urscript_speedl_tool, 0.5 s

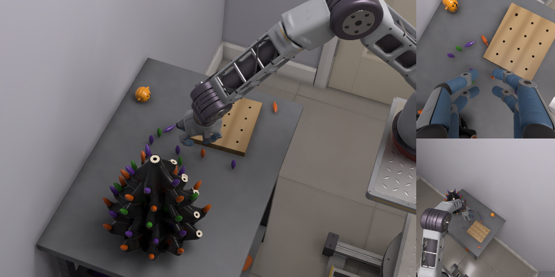R 35 1434 1113, -10 94 33, 98 3 21, 23, tips 18 -19 146, 18 20 146, -18 20 146, -18 -20 146. Camera 1545, 4 79 61, 100 -4 0

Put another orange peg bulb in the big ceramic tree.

speedl(in_tool([-0.001, 0.027, 0.069, 0.03, 0.12, -0.20]), a=5)
rq_move(207)
set_thumb([0.000, 0.000, 0.000])
set_index([0.000, 0.000, 0.000])
set_middle([0.000, 0.000, 0.000])
set_ring([0.000, 0.000, 0.000])
